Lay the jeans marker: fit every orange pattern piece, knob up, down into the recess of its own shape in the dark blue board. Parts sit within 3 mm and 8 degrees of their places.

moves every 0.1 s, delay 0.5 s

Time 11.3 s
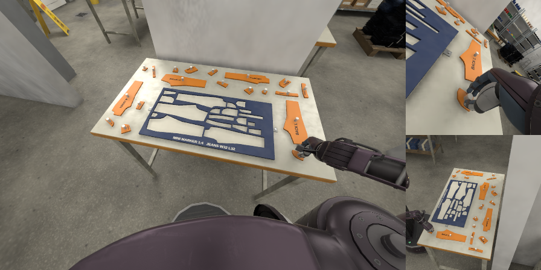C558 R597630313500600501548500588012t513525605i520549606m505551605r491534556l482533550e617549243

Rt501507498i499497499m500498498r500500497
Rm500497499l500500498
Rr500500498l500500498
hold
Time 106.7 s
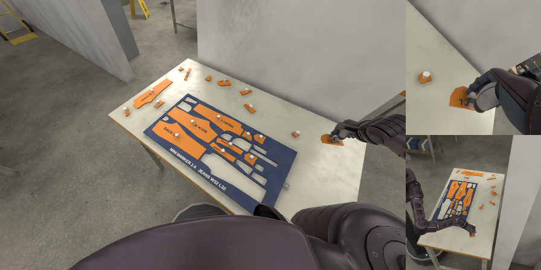C558 R622616320500600500558500582006t513529604i520546606m505547605r492534551l483532547e616552238

hold
hold
hold
hold
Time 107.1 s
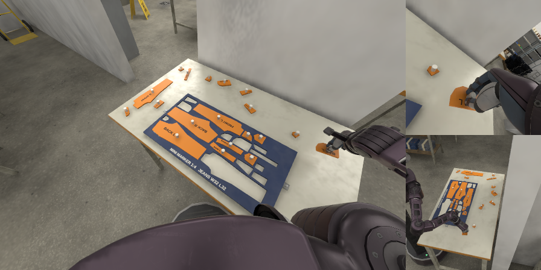C558 R614616311500600501573500569006t513529604i520546606m505547605r492534551l483532547e616553232

R500500500
hold
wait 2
B501503499
B505509496
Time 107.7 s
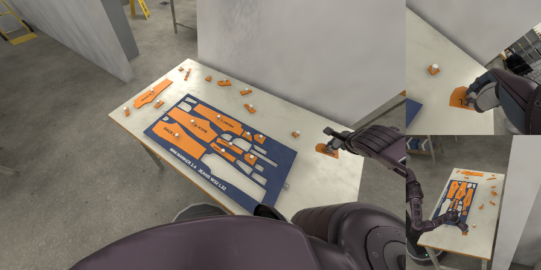C558 R614616311500600500572500569006t513529604i520546606m505547605r492534551l483532547e616553232

B509517493
B514526489
R497499502 B518534486
B523542483
B526547480
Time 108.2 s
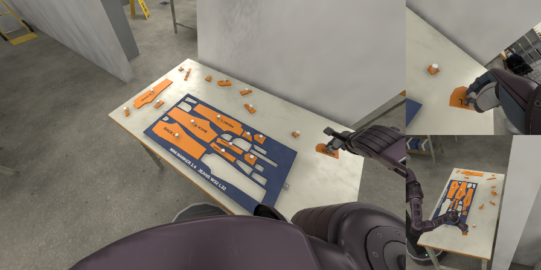C558 R614616311500600500572500569006t513529604i520546606m505547605r492534551l483532547e615553232

B529552478
B530556476
B533560475
B533561474
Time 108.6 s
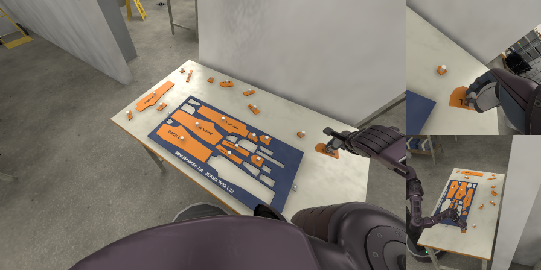C558 R614616312499600500572500569006t513529604i520546606m505547605r492534551l483532547e615553233

B534561474
B533559475
B532558476
B530555477
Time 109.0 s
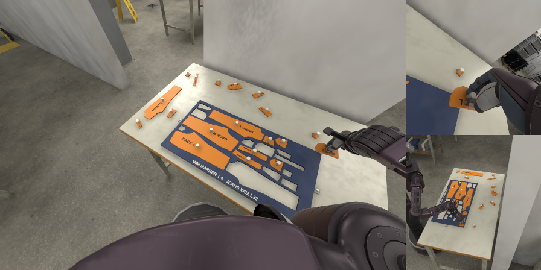C558 R614616312500600500572500569006t513529604i520546606m505547605r492534551l483532547e612553232

B527550479
B524545481
B520537484
B516530487
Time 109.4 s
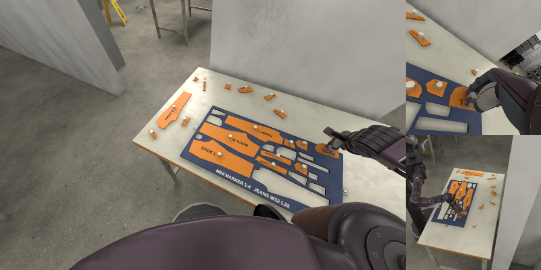C558 R615616312500600500572500569006t513529604i520546606m505547605r492534551l483532547e616553232

B512522491
B507514495
hold
hold
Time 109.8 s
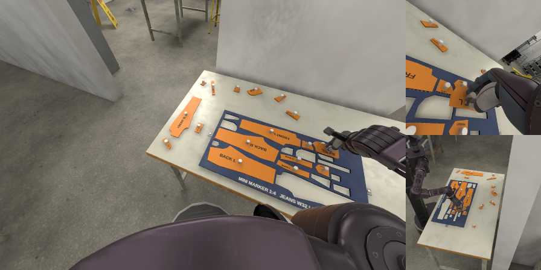C558 R615616311500600500572500569006t513529604i520546606m505547605r492534551l483532547e616553232

hold
hold
hold
R497503500500498500500
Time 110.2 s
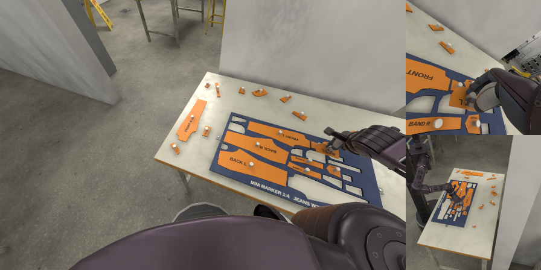C558 R615616311500600500572500569006t513529604i520546606m505547605r492534551l483532547e617553232

R497509500500497500500
R497518500500496499500
R497523500500496499500
R498520500500497500500
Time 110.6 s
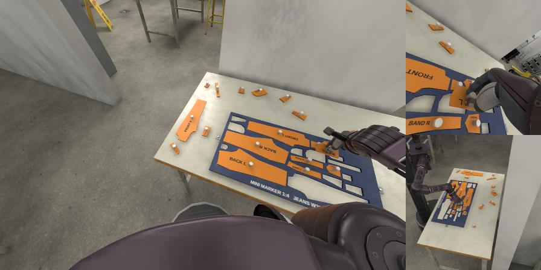C558 R614616312499600500572500569006t513529604i520546606m505547605r492534551l483532547e615553232

R498512500
R499505500
hold
hold
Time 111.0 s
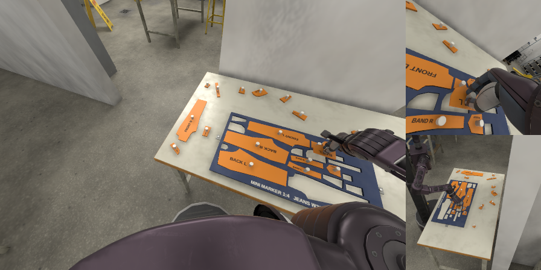C558 R614620312500600500570500572006t513529604i520546606m505547605r492534551l483532547e616553233

hold
hold
hold
hold
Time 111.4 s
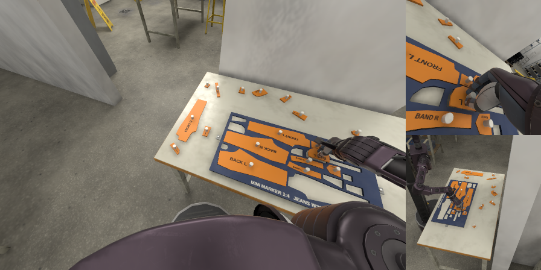C558 R613626311500600500568500574006t513529604i520546606m505547605r492534551l483532547e616553235

hold
hold
R498501501
R498504502
R499506502
R499507501
R499506500
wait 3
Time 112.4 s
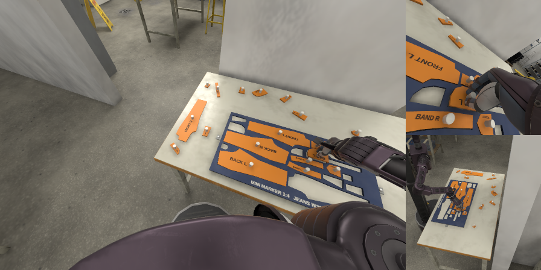C558 R613628312500600500568500573006t513529604i520546606m505547605r492534551l483532547e616553236

R499500500
hold
hold
R499499500t500502499
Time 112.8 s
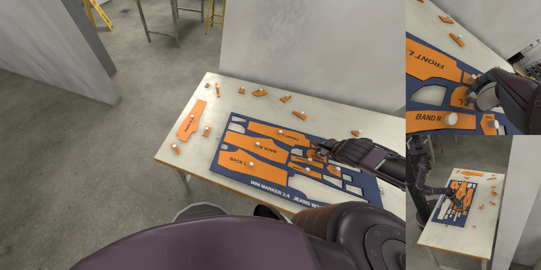C558 R613630312500600500568500573006t513529604i520546606m505547605r492534551l483532547e616553237

Rt500501500i500499500m500499500
R499498500t500499500i500501500m500501500
R499496501t500497500i500504500m500504500
R499490501t500495500i500506500m500506500
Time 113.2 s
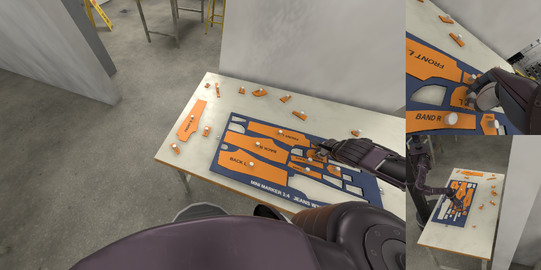C558 R613630312500600500568500573006t513529604i520546606m505547605r492534551l483532547e616553237

R499483500t500493500i500511500m500509500r500500502l500500501
R498477500t500495500i500508499m500506500l500500502
R499475504t500498500i500505499r500499502e499500493
R500483518i500501500r500500502l500500501e501503510
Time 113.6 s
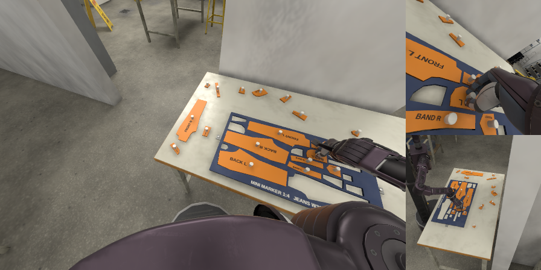C558 R613629312500600500568500573007t513527604i520547606m505548605r492534551l483532547e616553237

R501494534l500500501
R502500551r500500502
R503500564
R503499570
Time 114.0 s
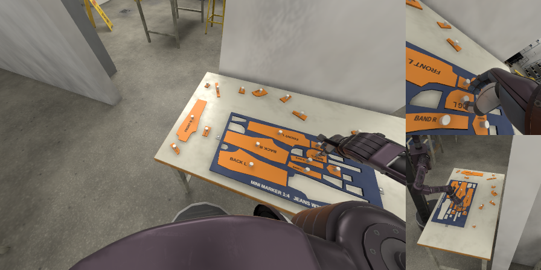C558 R613622312500600500568500573023t513521604i520557605m505557605r492534553l483532548e616552234

R503501571
R503506566
R502512558
R502513541
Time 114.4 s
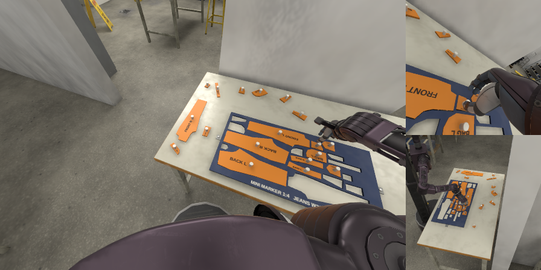C558 R614619328500600500568500573023t513521604i520557605m505557605r492534555l482532549e617553245

R501511523
R501506508
R500502501e498498504
hold
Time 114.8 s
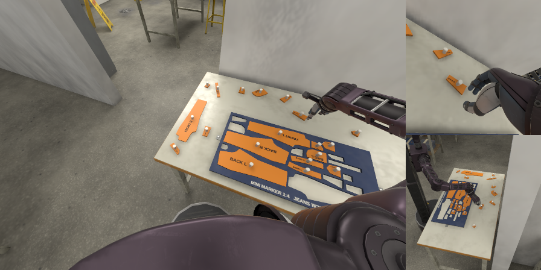C558 R616621356499600499568501573023t513521604i520557605m505557605r492533555l482532550e611552272

hold
hold
hold
hold
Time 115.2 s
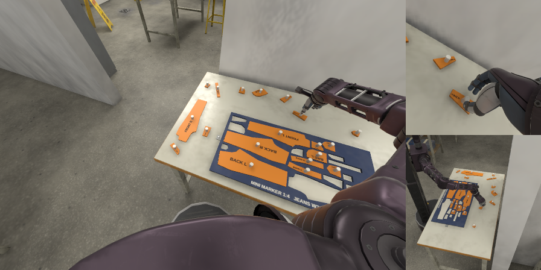C558 R616625365500600500568501573023t513521604i520557605m505557605r492533555l482532550e605554285

R500499498
hold
hold
R499499499
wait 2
R499504499t500503500i500495500m500496500
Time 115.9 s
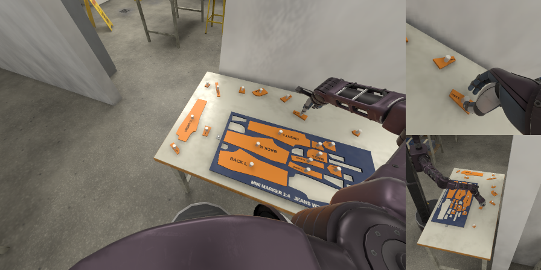C558 R616624365500600500568500573023t513521604i520557605m505557605r492533555l482532550e605553285

R500509499
R500512499t500503500i500495500m500496500
R499512500t499503500i500494500m500495500
R499509500i500495500
R499506499t500503501i500494500m500495500
Rt500503501i500494500m500495500
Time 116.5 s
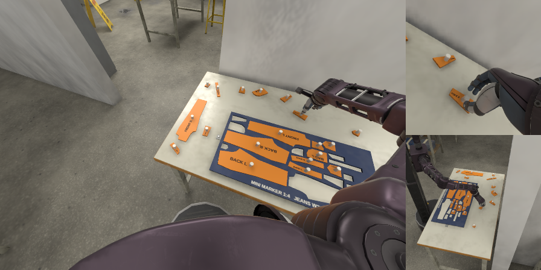C558 R616625365500600500568500574020t513523604i520555605m505555605r492533555l482532550e605553285

Rt500504500i500494499m500495500
Rt500502500m500495500
Rt501506498i499498499m500499499r500500499
Rt501507498r500500498l500501499
